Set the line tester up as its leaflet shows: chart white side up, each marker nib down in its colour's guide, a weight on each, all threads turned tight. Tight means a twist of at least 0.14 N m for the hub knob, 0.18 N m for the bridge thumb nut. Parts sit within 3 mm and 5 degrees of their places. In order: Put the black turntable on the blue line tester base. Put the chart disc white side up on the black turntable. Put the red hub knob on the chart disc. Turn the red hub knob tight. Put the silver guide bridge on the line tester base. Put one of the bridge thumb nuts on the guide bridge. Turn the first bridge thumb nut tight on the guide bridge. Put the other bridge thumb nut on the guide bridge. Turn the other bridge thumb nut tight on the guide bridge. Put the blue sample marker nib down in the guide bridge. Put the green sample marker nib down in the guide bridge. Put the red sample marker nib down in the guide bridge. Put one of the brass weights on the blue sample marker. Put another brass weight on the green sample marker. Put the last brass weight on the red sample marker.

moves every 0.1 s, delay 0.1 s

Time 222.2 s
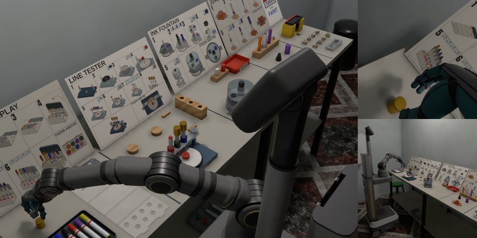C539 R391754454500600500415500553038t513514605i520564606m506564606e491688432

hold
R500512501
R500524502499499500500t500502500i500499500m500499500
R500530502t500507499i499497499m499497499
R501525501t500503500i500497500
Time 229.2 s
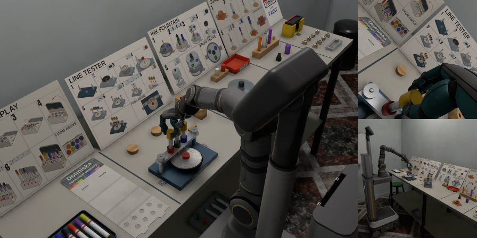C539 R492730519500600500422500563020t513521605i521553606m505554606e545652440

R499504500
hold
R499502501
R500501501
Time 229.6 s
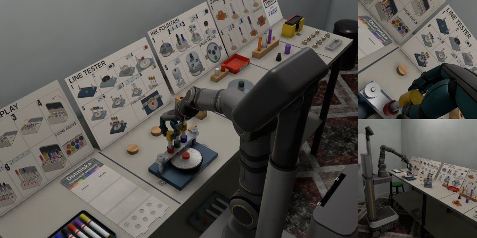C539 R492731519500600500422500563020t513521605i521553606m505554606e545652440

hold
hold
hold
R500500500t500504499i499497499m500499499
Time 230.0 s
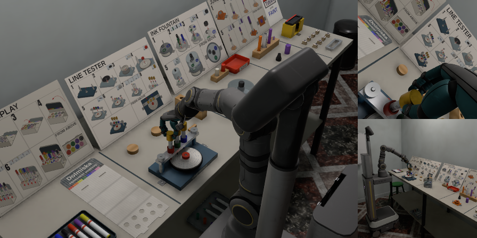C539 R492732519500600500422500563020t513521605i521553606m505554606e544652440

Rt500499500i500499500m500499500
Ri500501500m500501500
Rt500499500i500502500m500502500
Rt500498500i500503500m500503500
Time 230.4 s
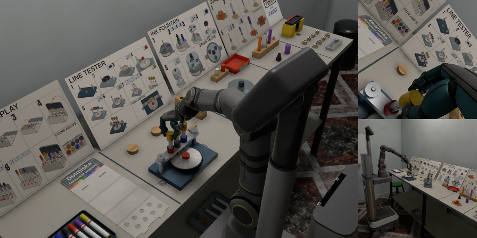C539 R492732519500600500422500563022t513519605i521554606m505554606e544652440

Rt500497500i500503500m500504500
Rt500495500i500508500m500507500
Rt500497500i499506499
Rt500499500
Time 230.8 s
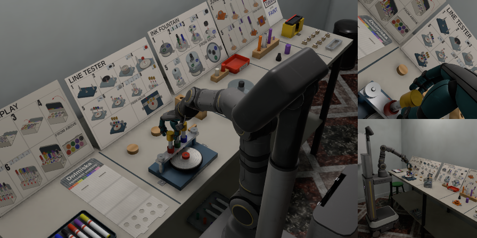C539 R492732519500600500422500563031t513516605i521560606m505560605e544652440

hold
hold
hold
R500490501
R501480501t500498500i500502500m500502500
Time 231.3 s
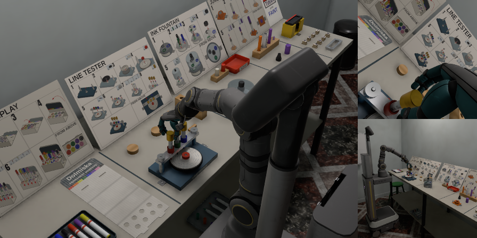C539 R492732519500600500422500563034t513516605i520562605m505563605e544652440

R503469503t500492500i500508500m500508500
R508463507
R521461513
R534463519
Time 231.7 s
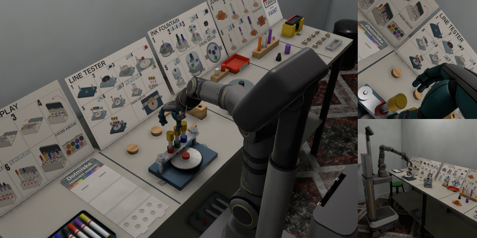C539 R494721520500600500422500563047t512510605i520569605m505569605e547652438

R546471522
R550481523
R546494520
R536503516
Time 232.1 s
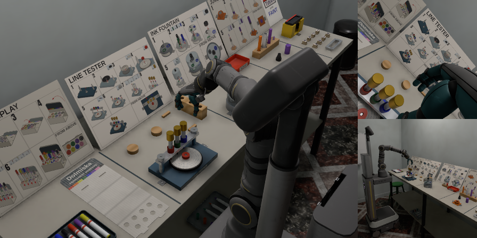C539 R510711528500600500422500563049t512508605i520570605m505570605e549652438

R522508510
R511508505
hold
hold
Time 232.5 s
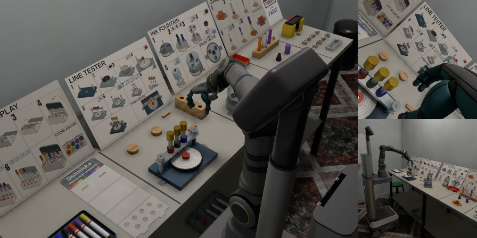C539 R517713531500600500422500563049t512508605i520570605m505570605e548652441

hold
hold
R490493497t500506500i500495500m500495500
R479487493
R464488486i500495500m500495500
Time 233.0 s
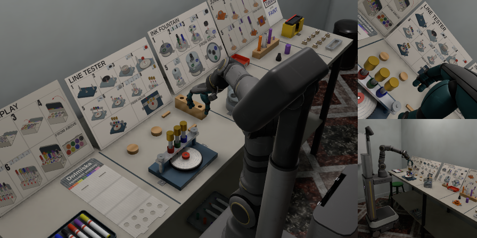C539 R516713531500600500422500563045t512510605i520568605m505568606e548652441

R455496482t501507499m500497499
R451508478t500501500m500499500
R453516478t500504499i500497500m500497499
R464522482t500498500i500499500m501500500
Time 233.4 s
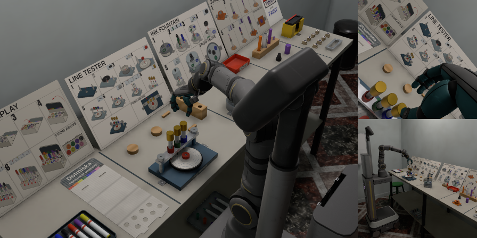C539 R501712524500600500423500563036t513516604i520565605m505565605e549652438

R476524487
R488519493i500501500
R495513497
hold
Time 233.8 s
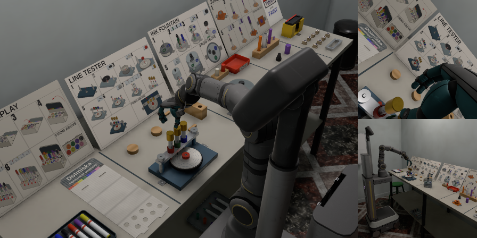C539 R492719519500600500423500563037t513515604i520564605m506564605e548652437

hold
hold
hold
R500512501
R500524500t500503500i500498500m500498500
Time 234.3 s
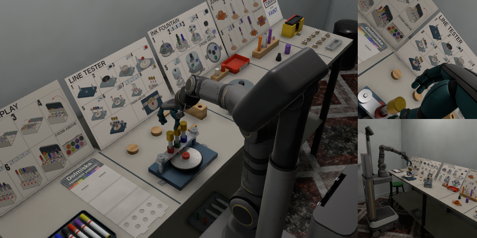C539 R492721519500600500422500563037t513514604i520564605m506564605e548652438

R500530500i500499500m499499500
R500526500t500506500i500497500m499497500
R500518501t500501500i501500500m499500500
R500511501t500504500i500498500m500498500
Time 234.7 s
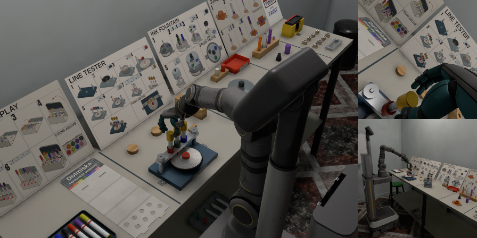C539 R492730519500600500422500563032t513518604i520562605m505563605e545652440

Rt500498500i500499500m500499500
Ri500499500
Rt500498500
Rt500502500i500498500m500498500
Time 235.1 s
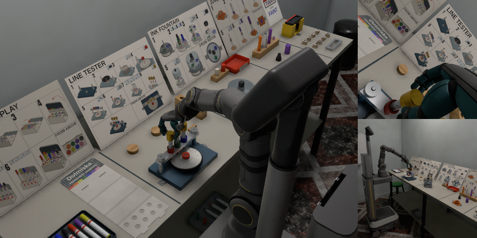C539 R492732519500600500422500563032t513517604i520561605m505561605e544652440

Rt500504500i500496500m500496500
Rt500504500i500496500m500496500
Rt500504500i500496500m500496500
Rt500504500i500496500m500496500
Ri500496500m500496500
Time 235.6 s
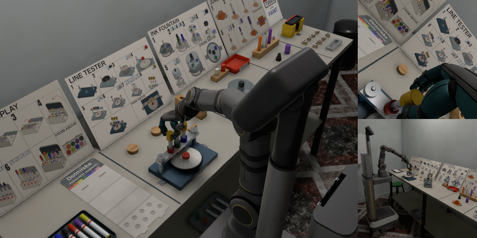C539 R492732519500600500422500563024t513521604i520557605m505557605e544652440

Rt500499500i500498500m500496500
Rt500503500m501500500
Rt500507498i499498499m500499499
hold
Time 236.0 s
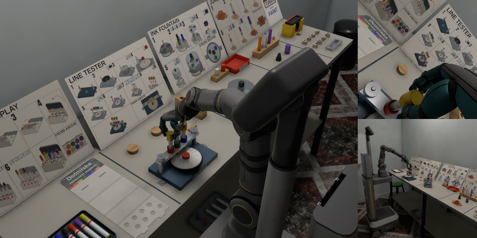C539 R492732519500600500422500563022t513520605i520555605m505555605e544652440

Rt500508498i499497499m500497499
R500500500t501506499
R500500499i500496499
R501500498
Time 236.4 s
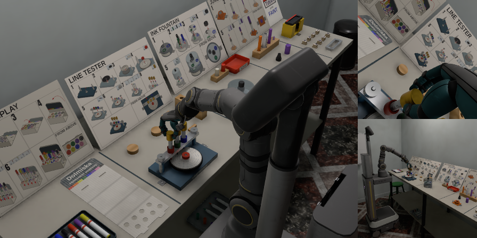C539 R492732519500600500422500563020t513523604i520556605m505556605e544652440

R501500498
hold
hold
hold
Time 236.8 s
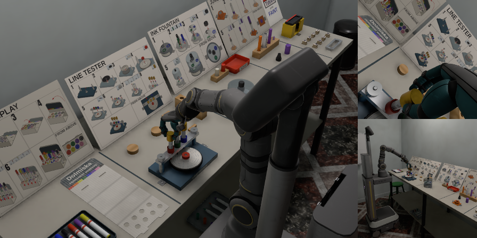C539 R493732518500600500422500563020t513522604i520555605m505555605e545652440

Rt500505499i499497500
Rt500502500i500499500m500499500
Rt500499500i500501500m500501500
Rt500499500
Rt500498500i500502500m500502500
Rt500498500i500503500m500503500
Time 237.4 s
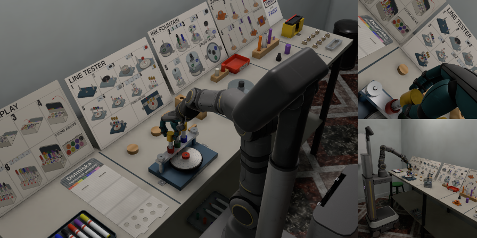C539 R493732518500600500422500563023t513521605i520556605m505556605e545652440

Rt500496500i500505500m500505500
hold
Rm500503500
hold
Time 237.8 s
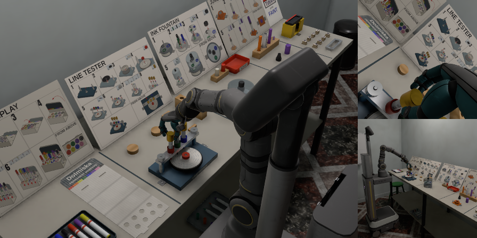C539 R493732518500600500422500563031t513517605i520561605m506561605e545652440

R500499500m500501500
R500491500
R500481501t500498500i500502500m500502500
R503470504t500493500i500507500m500507500
R507464507t500491500i500509500m500508500
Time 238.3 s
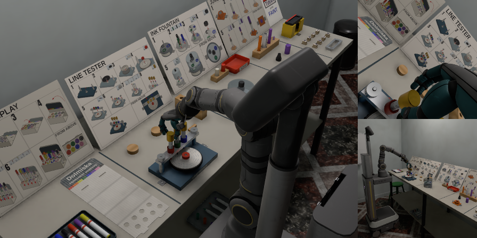C539 R493729518500600500422500563033t513517605i520562605m506562605e546652439

R519461513t500493500
R531462519
R544469524
R549479526
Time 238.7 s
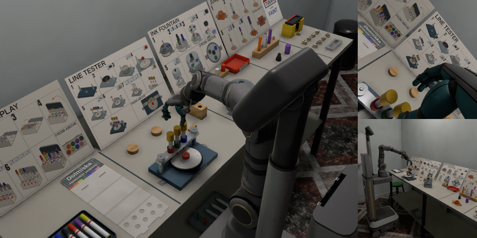C539 R498716522500600500422500563049t512509605i520570605m506570605e549652437

R546493522
R538502517
R524508510
R512508506
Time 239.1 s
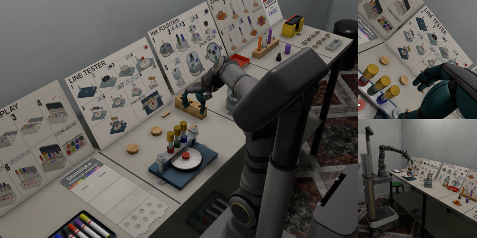C539 R514712530500600500422500563049t512508605i520571605m506570605e548652440

hold
R501502501
hold
hold
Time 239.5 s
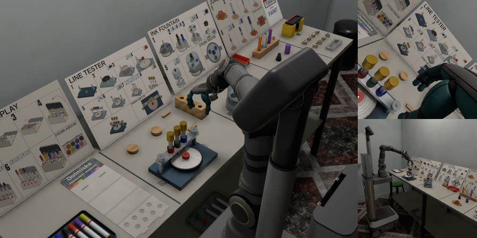C539 R517714531500600500422500563049t512508605i520571605m506570605e548652441

hold
hold
hold
hold
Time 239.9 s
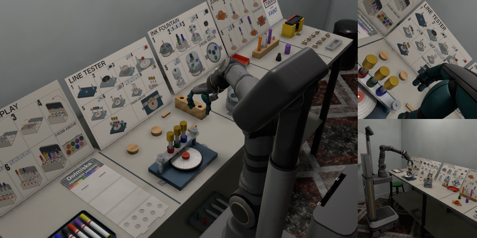C539 R518714531500600500422500563049t512508605i520571605m506570605e548652441

hold
hold
hold
